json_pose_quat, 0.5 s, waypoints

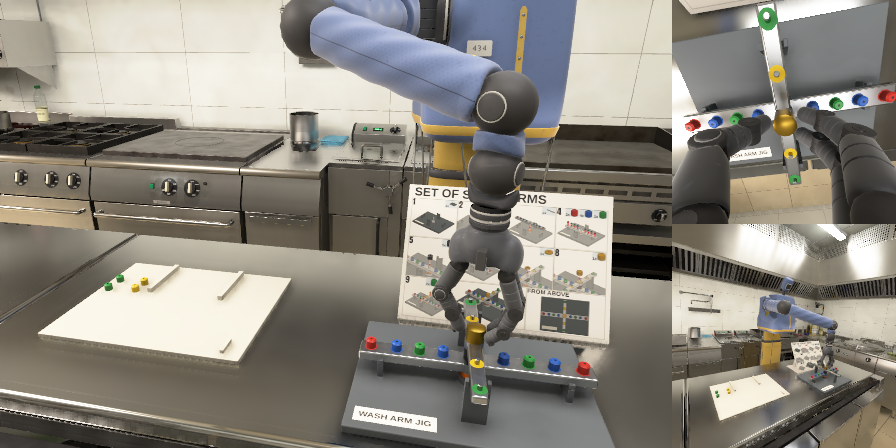R 858 -84 127, 0 -1 -100, 25 97 -1, 32, tips 0 -28 176, 15 27 178, -15 27 178. Base. Camera 1563 -193 565, -92 -17 -36, -18 98 0
{"arm": {"position": [0.858, -0.084, 0.127], "rotation": [0.000, 0.124, 0.992, -0.003], "gripper": 0.032, "thumb": [0.000, -0.028, 0.176], "index": [0.015, 0.027, 0.178], "middle": [-0.015, 0.027, 0.178]}, "base": [0.000, 0.000, 0.000]}

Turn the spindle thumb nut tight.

{"arm": {"position": [0.860, -0.084, 0.128], "rotation": [-0.001, -0.362, 0.932, -0.001], "gripper": 0.033, "index": [0.015, 0.026, 0.178]}}
